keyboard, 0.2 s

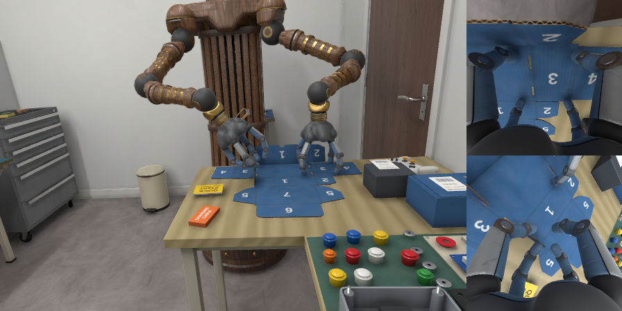R 54 352 1018, 58 81 -7, -12 0 -99, 50, tips 0 -35 179, 35 0 179, 0 35 178, -21 2 173. L 302 420 1103, 0 100 0, 78 0 62, 144, tips 0 82 179, 81 -1 178, 0 -81 179, -82 1 179. Base. Camera 440, -2 31 95, 100 8 0

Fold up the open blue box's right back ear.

R> d22 f1 s3 k1 l6 ring -3 -1 1 L> x1
